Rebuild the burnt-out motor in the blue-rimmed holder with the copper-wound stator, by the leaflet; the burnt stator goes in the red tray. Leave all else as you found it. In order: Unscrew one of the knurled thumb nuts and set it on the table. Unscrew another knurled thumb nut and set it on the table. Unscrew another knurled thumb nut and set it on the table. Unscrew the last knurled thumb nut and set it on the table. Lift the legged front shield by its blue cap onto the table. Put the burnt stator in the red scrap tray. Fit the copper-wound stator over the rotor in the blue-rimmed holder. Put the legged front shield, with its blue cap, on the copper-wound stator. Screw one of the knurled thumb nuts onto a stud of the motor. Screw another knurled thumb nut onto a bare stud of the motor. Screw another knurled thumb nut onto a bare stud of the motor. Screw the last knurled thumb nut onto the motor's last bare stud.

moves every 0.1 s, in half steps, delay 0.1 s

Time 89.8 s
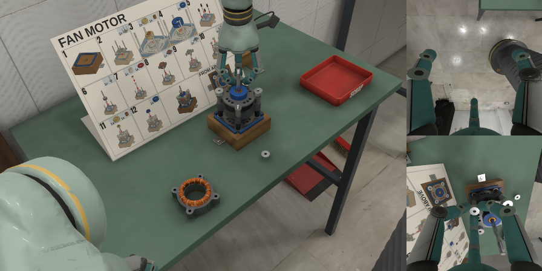C546 R511636431500600500473500404017t500484645i516507646m486508646e581576437 L467610286500600500536500593142t500582647i571459647m429459647e508557228

R503498499501612498500t500501500i496499499m505497498e492506495
R503498499500556500500t500506498i491496496m509495496
R501496498500478500500t500507497i490496495m510494495
R501496498500412500500t500504498i493498497m507495496
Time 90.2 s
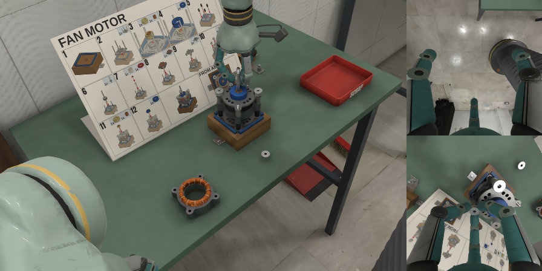C546 R511637431500600500434500425015t500484645i515506645m488508646e581577437 L467610286500600500536500593142t500582647i571459647m429459647e508557228

R501496498500370500500t500505498i493498497m507495496
R501496498500350500500i493496497m508496496
R503496499499342502500t500506497i492495496m510496495
R503496499499348502500t500505498i493496497m508496496
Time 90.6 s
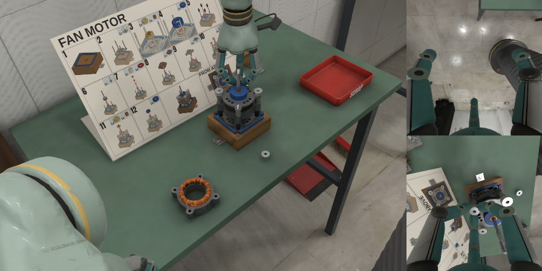C546 R511637431501600500506500400015t500484645i514507646m487507646e581574436 L467610286500600500536500593142t500582647i571459647m429459647e508557228

R503496499499388502500t500501500i498499499m503499499
R503496499500444500500t500499500i500501500m499500500
R503496499502522501500
R503498499502588501500i500499500
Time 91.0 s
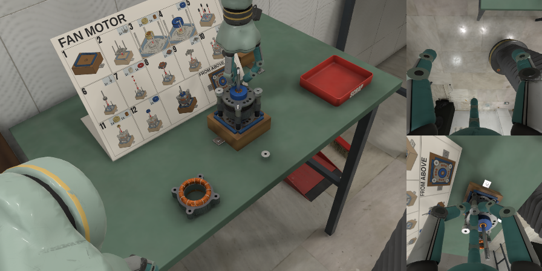C546 R510636431500600500546499411017t500483646i515509646m486508646e581572436 L467610286500600500536500593142t500582647i571459647m429459647e508557228

R504498498500630500500
R502498497500650500500i499499499
R501498498500658500500i498500499m501499499
R503498499500652500500t500498501i497499500m499500500
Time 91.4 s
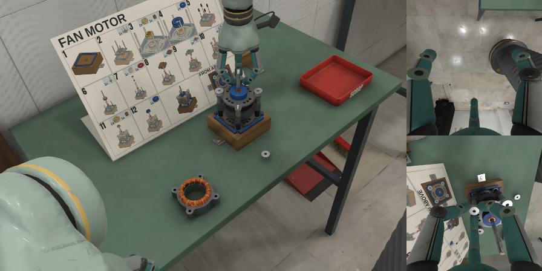C546 R510636431500600500473500404017t500483646i515507646m486508646e581575437 L467610286500600500536500593142t500582647i571459647m429459647e508557228

R503498499500612500500t500501500i497499499m503498499
R503496499500556500500t500505498i492497497m508496497
R503498499500478500500t500509496i488495494m512494494
R503498499500414500500t500504498i492498496m507495496
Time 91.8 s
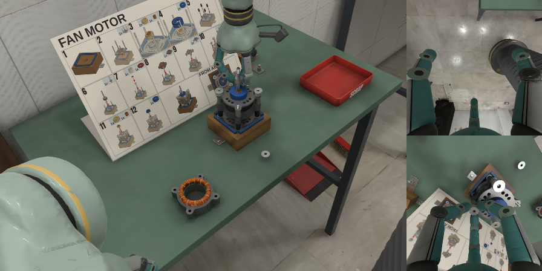C546 R511636431500600500436500423015t500484645i515506646m488508646e581576437 L467610286500600500536500593142t500582647i571459647m429459647e508557228

R503496499500370500500
R503496499500350500500
R502496501500350500500t500504498i492495496m509496496
R500496500500362500500t500506497i491494495m510496495
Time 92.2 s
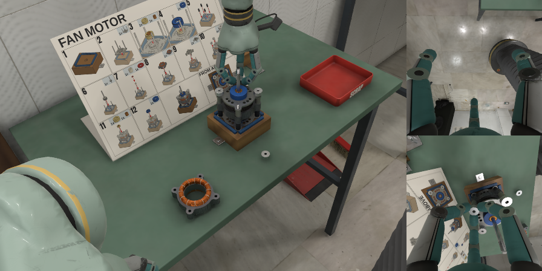C546 R511636431500600500495500400015t500484645i514507645m487507645e581574437 L467610286500600500536500593142t500582647i571459647m429459647e508557228

R500496500500402500500m511495494
R501496498500444500500i490494495
hold
hold
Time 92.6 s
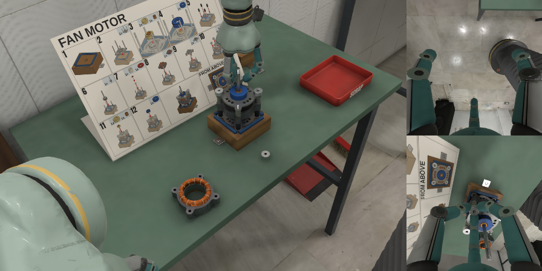C546 R511636431501600500546499411014t500485645i514507645m487507645e581573436 L467610286500600500536500593142t500582647i571459647m429459647e508557228

hold
hold
Rt500504498i492495496m509496496
R503496499500506500500t500501500i497498499m503499499
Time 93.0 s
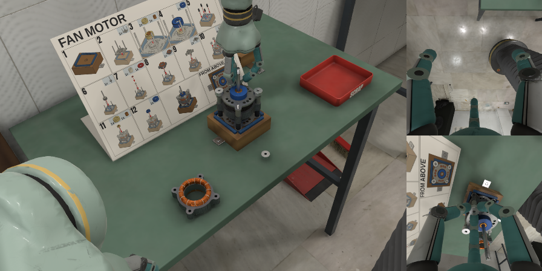C546 R511636431501600500546499411014t500485645i514507646m487507645e581572436 L467610286500600500536500593142t500582647i571459647m429459647e508557228

R503496499500542500500t500501500i499500500m501500500
R503498499500582500500t500501500i499500500m501500500
R503498499502620501500t500501499i499500499m501499499
R503498499502642501500
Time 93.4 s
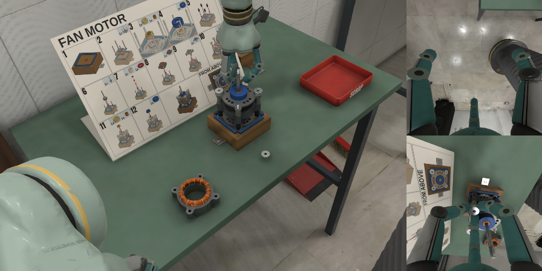C546 R511636431501600500514500401017t500484645i516507646m487509646e581573436 L467610286500600500536500593142t500582647i571459647m429459647e508557228

R503498499502654501500
R503498499500650500500t500499501i498501500m500499500
R504498498500610500500t500502500i494498498m505497498
R503498499500556500500t500506497i489495495m509495495
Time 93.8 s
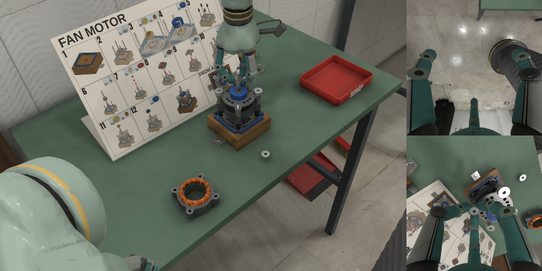C546 R510636431500600500440500420017t500483646i515507646m487509646e581576437 L467610286500600500536500593142t500582647i571459647m429459647e508557228

R503498499500478500500t500508496i488494494m511493494
R503498499500414500500t500504499i492498497m506495497
R503496499500370500500t500503499
R503496499500350500500
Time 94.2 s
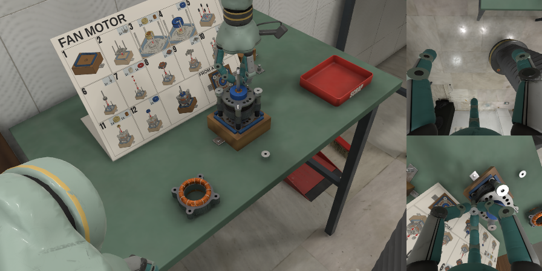C546 R511636431500600500455500411015t500484645i514507646m487508645e581576437 L467610286500600500536500593142t500582647i571459647m429459647e508557228

R500498500500342500500t500504498i492496496m509495496
R500498500499348502500i494497497m507496497
R501498498499388502500t500501500i498499499m502499499
R501496498500444500500t500499500i501500500m499500500
